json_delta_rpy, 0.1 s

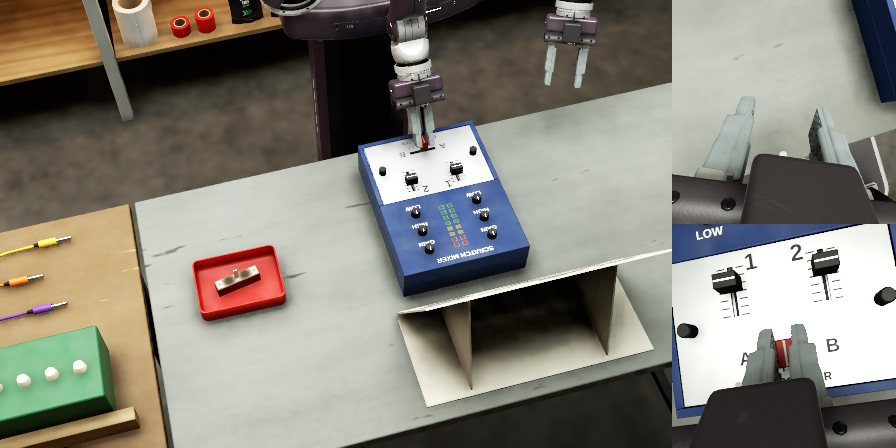R 367 -8 117, 57 0 -82, -1 -100 0, 13. L 333 287 159, 52 -24 -82, -42 -91 0, 47. Base. Camera 1487 -417 1492, -57 11 -81, 25 97 -4

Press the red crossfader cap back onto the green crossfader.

{"right": {"position": {"x": 0.3, "y": -0.2, "z": -2.2}, "grip": 0.00}}
